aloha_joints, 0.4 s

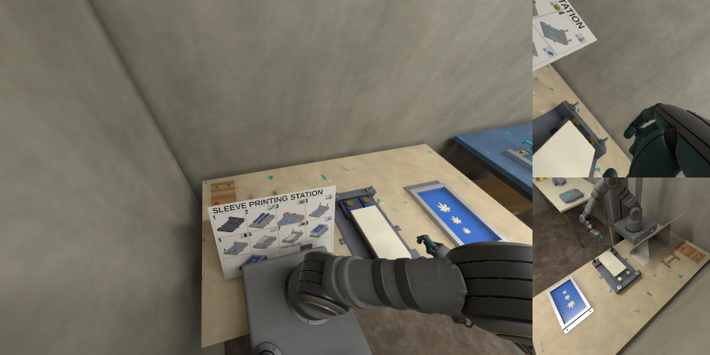R joints 122 27 7 112 57 84 -145, 78 -346 188, 50 -9 -86, 87 0 50, 27, tips 13 13 91, 13 68 93, 5 37 63. Torso joints 589. Base. Camera 13 141 737, 62 -14 -77, -22 -98 0
[2.131, 0.472, 0.119, 1.948, 0.999, 1.468, -2.539, 0.33, 0.013, 0.013, 0.091, 0.013, 0.068, 0.093, 0.005, 0.037, 0.063, 0.589, 0.000, 0.000, 0.000]

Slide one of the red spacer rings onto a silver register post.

[1.784, 0.337, 0.253, 1.944, 0.880, 1.217, -2.291, 0.25, 0.013, 0.017, 0.089, 0.013, 0.061, 0.091, 0.005, 0.037, 0.062, 0.589, 0.000, 0.000, 0.000]
